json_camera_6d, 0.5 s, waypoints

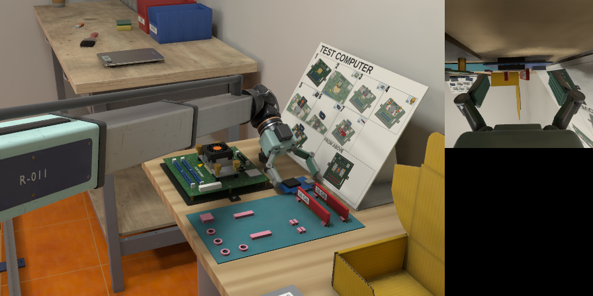R 177 73 1280, 40 82 -41, 88 -21 44, 96. Base. Camera 628, -1 -91 -42
{"arm": {"position": [0.177, 0.073, 1.280], "rotation": [-0.275, 0.534, 0.799, 0.875, -0.205, 0.439], "gripper": 0.096}, "base": [0.000, 0.000, 0.000]}

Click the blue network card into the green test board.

{"arm": {"position": [0.176, 0.085, 1.286], "rotation": [-0.275, 0.539, 0.796, 0.875, -0.202, 0.440], "gripper": 0.096}, "base": [0.000, 0.000, 0.001]}
